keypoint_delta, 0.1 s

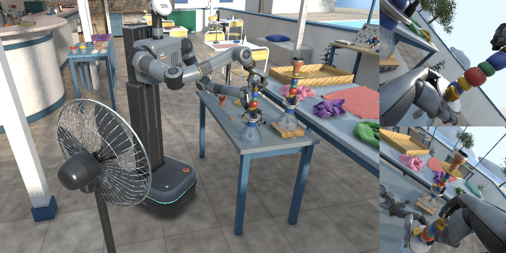R 349 470 1373, -2 100 6, 98 1 18, 32, tips 16 21 123, 26 70 124, 6 69 124, -13 41 63. L 348 649 1385, -50 9 -86, -86 -11 49, 80, tips 19 -1 126, 29 -105 124, 6 -88 125, -17 -97 121. Base. Camera 1492, -1 45 89, 100 1 0

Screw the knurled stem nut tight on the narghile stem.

R504500502508501481480500514t500506500i500497500m500496500r500500504 L501504500512501493486499508t502460498i496529505m500501500r500500500 B500500500
